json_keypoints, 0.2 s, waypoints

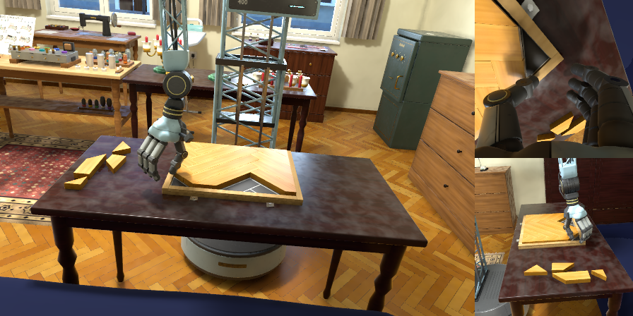R 649 -259 63, 15 -14 -98, 71 -67 21, 57, tips 0 -41 176, 30 39 178, 0 39 178, -30 39 178. Camera 1653 -26 612, -90 0 -43, -4 100 8
{"arm": {"points": [631.1, -242.5, 180.1, 621.9, -233.5, 54.8, 676.5, -285.5, 70.7], "thumb": [0.0, -41.5, 176.0], "index": [30.3, 38.8, 178.1], "middle": [0.0, 38.8, 177.9], "ring": [-30.3, 39.1, 178.1]}}

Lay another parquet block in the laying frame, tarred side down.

{"arm": {"points": [632.0, -242.9, 174.1, 621.6, -233.1, 48.9, 676.2, -284.9, 63.9], "thumb": [0.0, -41.4, 176.1], "index": [30.3, 38.9, 178.0], "middle": [0.0, 39.0, 177.8], "ring": [-30.3, 38.7, 178.8]}}
